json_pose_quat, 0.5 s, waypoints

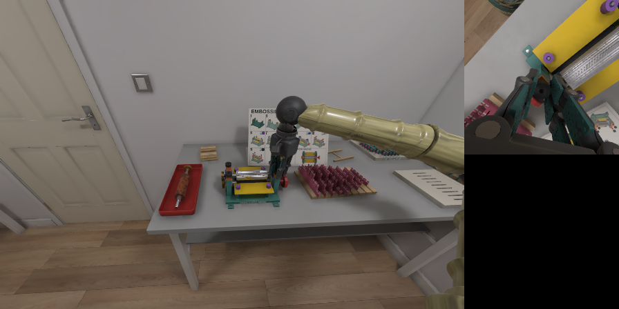R 594 -199 131, 0 0 -100, 84 55 0, 21. Base. Camera 139 -4 510, 83 -3 -55, -4 -100 0
{"arm": {"position": [0.594, -0.199, 0.131], "rotation": [0.001, -0.476, -0.879, 0.000], "gripper": 0.021}, "base": [0.000, 0.000, 0.000]}

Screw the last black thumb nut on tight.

{"arm": {"position": [0.594, -0.200, 0.132], "rotation": [0.001, -0.842, -0.539, -0.001], "gripper": 0.000}}
